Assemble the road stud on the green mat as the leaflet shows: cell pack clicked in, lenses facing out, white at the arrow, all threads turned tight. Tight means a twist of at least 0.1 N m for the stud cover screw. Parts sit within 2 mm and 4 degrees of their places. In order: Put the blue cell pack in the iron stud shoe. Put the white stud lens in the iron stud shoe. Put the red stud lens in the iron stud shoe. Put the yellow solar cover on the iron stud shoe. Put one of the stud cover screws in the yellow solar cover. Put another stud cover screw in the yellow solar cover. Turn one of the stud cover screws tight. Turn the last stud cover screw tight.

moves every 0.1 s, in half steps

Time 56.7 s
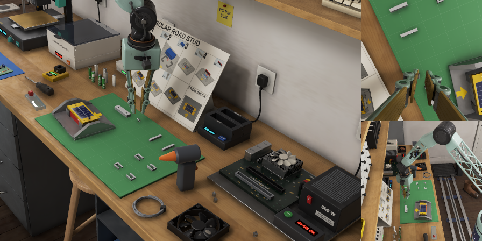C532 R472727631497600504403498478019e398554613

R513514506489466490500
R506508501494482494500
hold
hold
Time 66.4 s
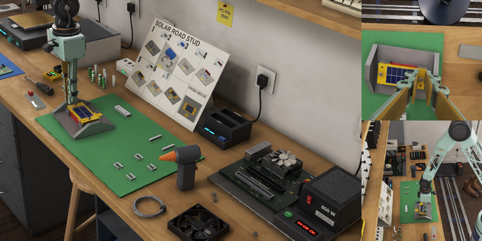C532 R412725641500600500444501583015e368532625

R500530500501500502500
R501528502
R500514500
R501502494
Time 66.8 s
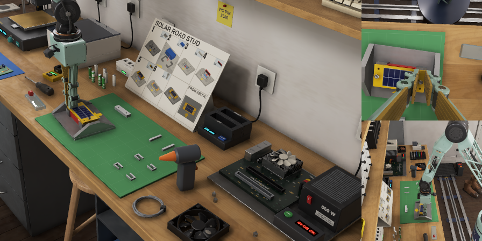C532 R412730641500600500444500583015e372535626

R509502492
R519500500
R529500512
R538500519
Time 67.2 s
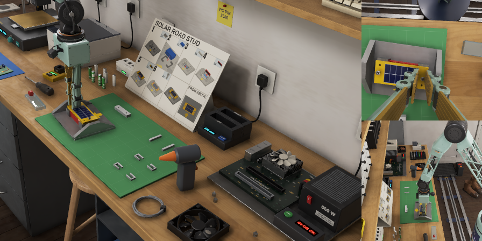C532 R415730642499600500444499583017e374536626

R536500520
R518500522
R499500522
R479500508
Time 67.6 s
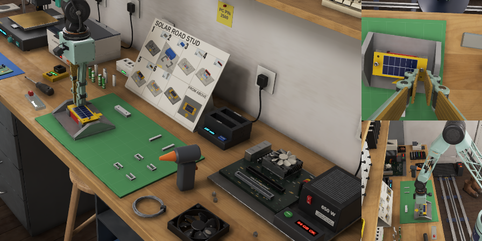C532 R418730646499600500444500583017e375537629

R470500490
R461500480
R463500478
R481500477
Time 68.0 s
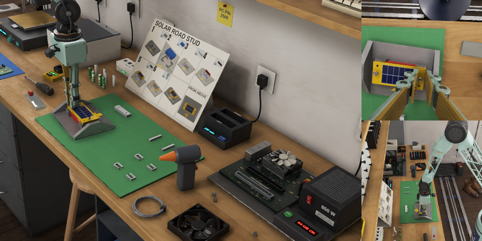C532 R412730642501600500444501583017e372535628

R501500478
R519500493
R530500510
R538500519
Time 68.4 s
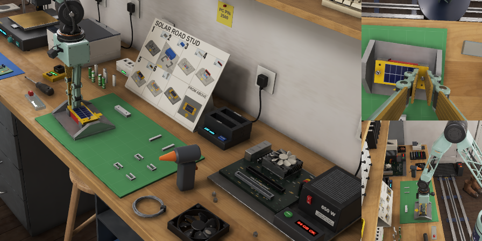C532 R415730642499600500444499583017e374536626

R536500520
R519500523
R499502522
R478502507
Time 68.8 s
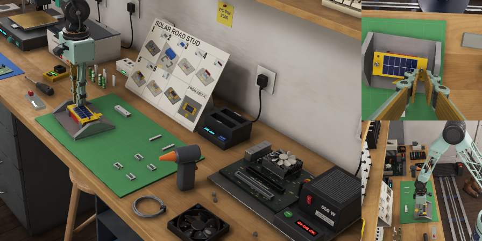C532 R418730646499600500444500583017e375537629

R470502490
R462500481
R464500480
R481500477
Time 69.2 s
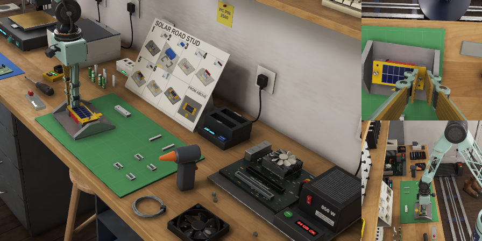C532 R412730642501600500444500583016e372535628

R501502478
R521502492
R530502510
R538502519
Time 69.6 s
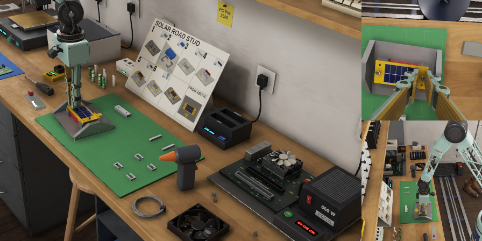C532 R415730642499600501443499582016e374536626

R536502520
R518502522
R499502522
R479502508
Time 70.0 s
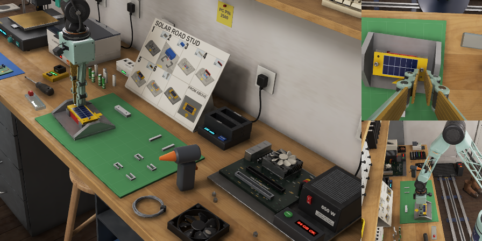C532 R418730646499600500444500583017e375537629

R470502490
R462502481
R466502479
R481502477
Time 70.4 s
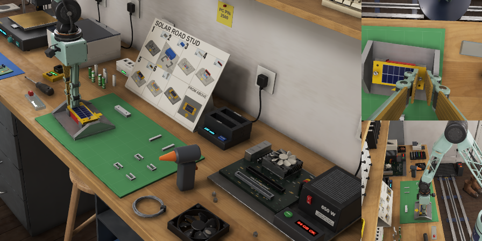C532 R412730642501600500444501583016e372535628

R500502477
R521502492
R530502510
R538502519
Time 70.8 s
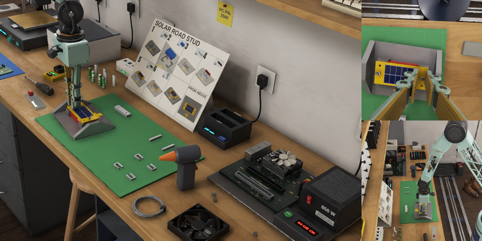C532 R415730642499600500444499583017e374536626

R539502520
R529504512
hold
hold
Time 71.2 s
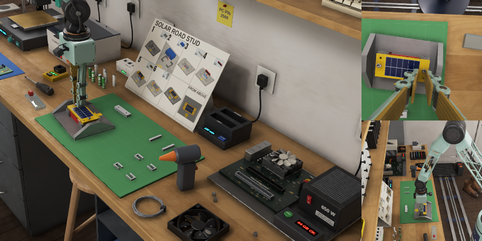C532 R418730644498600500444499583017e375538628

R501504509
R492504517
R479502508
R471502492
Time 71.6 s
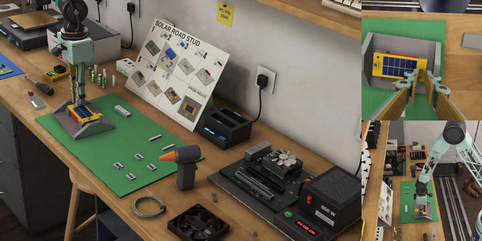C532 R417730645500600500444500583017e374537629

R462502481
R463502478
R480502475
R500502477
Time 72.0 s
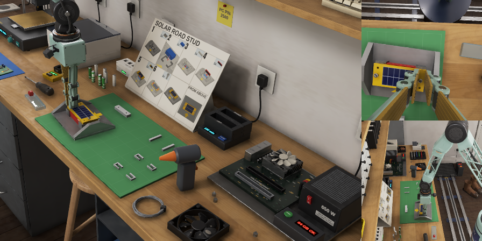C532 R412730641501600500444500583015e372535627

R519502493
R530502510
R541502519
R539504520
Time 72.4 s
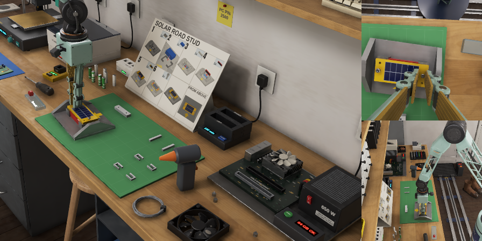C532 R416730643497600500444499583017e375537627

R522504524
R500504523
R482504509
R470502490
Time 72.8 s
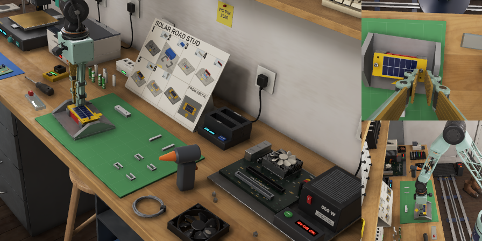C532 R417730645500600499444500583017e374537629

R462502481
R461500480
R473490479
R484478482
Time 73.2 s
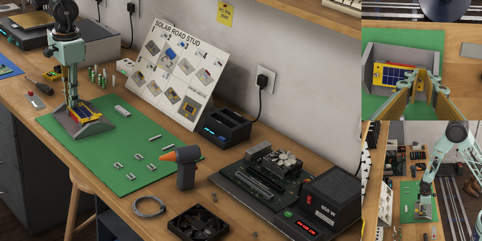C532 R411729641501600500444500583015e371535627

R495480489
hold
hold
hold
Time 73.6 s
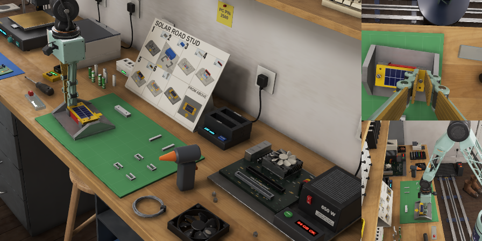C532 R411727640500600500444500583015e370533625

R500500500
hold
R501500502500494500485
R508504505500466500500
R515510509500434500500
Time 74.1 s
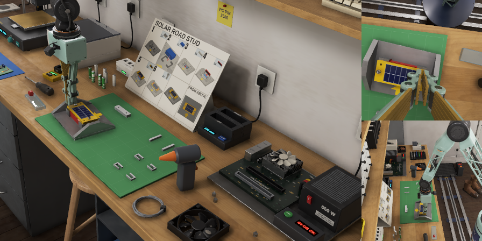C532 R412728641500600500432500573000e370533625

R518510510500416500500
R516504511502412499500
R510500508502414499500
R505502504502416499500
